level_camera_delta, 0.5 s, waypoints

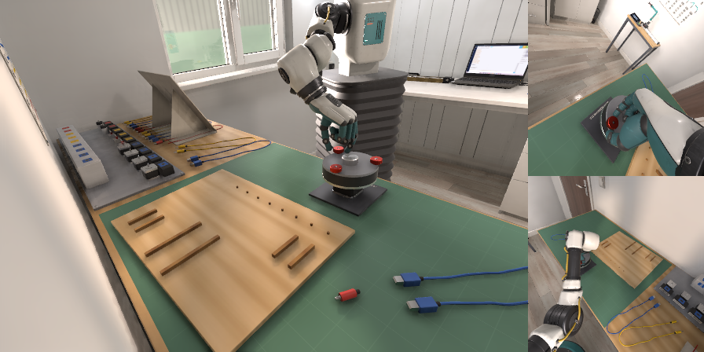R 164 280 636, -1 100 0, 89 1 -46, 17, tips 15 24 124, 15 70 126, 7 43 74, -10 40 66, -21 39 60. Base. Camera 387, -4 48 88, 100 9 0

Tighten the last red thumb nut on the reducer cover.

R502499500500448499499t500499500i500499500m500500500r500500500l500500500 B500500500
